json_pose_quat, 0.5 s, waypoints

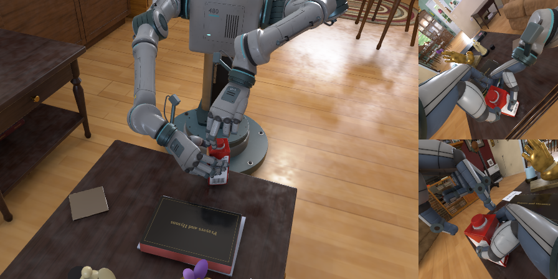R 688 91 89, -38 82 -43, 91 42 0, 49, tips 15 13 123, 21 77 123, 4 76 124, -12 75 120, -28 73 108. L 681 81 158, 0 0 -100, -94 33 0, 60, tips 15 -10 122, 23 -85 123, 6 -85 123, -8 -31 78, -18 -32 70. Camera 1324 144 683, -76 -10 -64, -19 98 6
{"right": {"position": [0.688, 0.091, 0.089], "rotation": [0.449, -0.456, -0.712, -0.287], "gripper": 0.049, "thumb": [0.015, 0.013, 0.123], "index": [0.021, 0.077, 0.123], "middle": [0.004, 0.076, 0.124], "ring": [-0.012, 0.075, 0.120], "little": [-0.028, 0.073, 0.108]}, "left": {"position": [0.681, 0.081, 0.158], "rotation": [0.001, 0.580, -0.815, -0.002], "gripper": 0.060, "thumb": [0.015, -0.010, 0.122], "index": [0.023, -0.085, 0.123], "middle": [0.006, -0.085, 0.123], "ring": [-0.008, -0.031, 0.078], "little": [-0.018, -0.032, 0.070]}}

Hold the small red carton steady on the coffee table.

{"right": {"position": [0.688, 0.091, 0.080], "gripper": 0.034, "thumb": [0.014, 0.032, 0.119], "index": [0.021, 0.069, 0.122], "middle": [0.004, 0.063, 0.120], "ring": [-0.013, 0.069, 0.119], "little": [-0.028, 0.074, 0.108]}, "left": {"position": [0.680, 0.081, 0.149], "rotation": [0.001, 0.581, -0.814, -0.001], "ring": [-0.009, -0.031, 0.078], "little": [-0.018, -0.033, 0.071]}}
